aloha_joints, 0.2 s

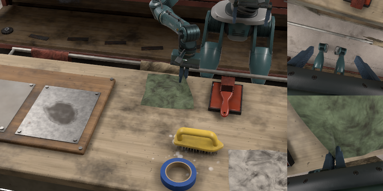R joints 76 26 -66 65 65 -99 34, 601 -206 875, 9 -7 -99, 0 -100 7, 5. L joints 112 18 -86 92 -68 100 -104, 416 25 1058, 0 0 -100, 0 -100 0, 110. Torso joints 318. Camera 1872 -55 1902, -73 -18 -66, -22 98 -2
[1.962, 0.316, -1.507, 1.602, -1.190, 1.737, -1.809, 1.00, 1.332, 0.450, -1.156, 1.141, 1.132, -1.722, 0.592, 0.05, 0.318]

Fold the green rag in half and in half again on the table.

[1.961, 0.314, -1.508, 1.598, -1.190, 1.737, -1.811, 1.00, 1.324, 0.453, -1.158, 1.143, 1.130, -1.714, 0.591, 0.00, 0.317]
